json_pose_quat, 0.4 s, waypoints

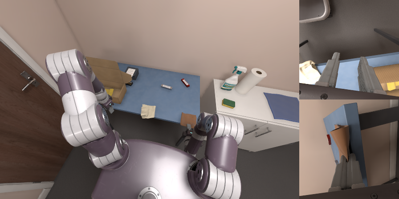R 412 -198 815, 94 0 -35, -35 0 -94, 3. L 316 376 1002, 1 0 -100, 34 94 0, 37. Base. Camera 12 18 1676, 55 14 -82, 24 -97 0
{"right": {"position": [0.412, -0.198, 0.815], "rotation": [0.405, -0.581, 0.579, -0.403], "gripper": 0.003}, "left": {"position": [0.316, 0.376, 1.002], "rotation": [0.003, 0.174, 0.985, 0.002], "gripper": 0.037}, "base": [0.000, 0.000, 0.000]}

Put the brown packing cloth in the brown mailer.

{"right": {"position": [0.397, -0.198, 0.815], "rotation": [0.405, -0.582, 0.579, -0.403], "gripper": 0.016}, "left": {"position": [0.316, 0.375, 1.002]}}
